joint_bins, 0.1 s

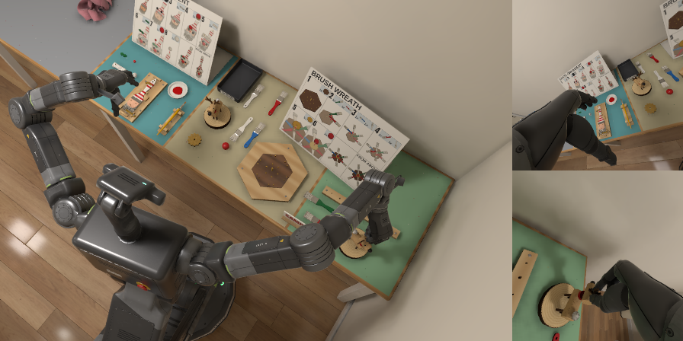R joints -22 128 -3 65 107 -101 102, 344 -660 148, -25 20 -95, -63 -78 1, 0, tips 15 38 125, 16 55 126, 7 44 66, -10 42 59, -21 41 53. L joints 128 46 -60 108 -89 115 -120, 417 200 371, 0 0 -100, -100 0 0, 96, tips 15 12 123, 21 -106 124, 4 -106 125, -13 -107 122, -28 -104 102. Torso joints 180. Base. Camera -53 -425 1419, 35 14 -93, 37 -93 0

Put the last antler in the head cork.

128 128 128 128 128 128 128 0 128 128 128 128 129 128 128 128 128 128 128 128 128 128 128 128 128 128 128 128 128 128 255 128 128 128 128 128 128 128 128 128 128 128 128 128 128 128 128 128 128 128
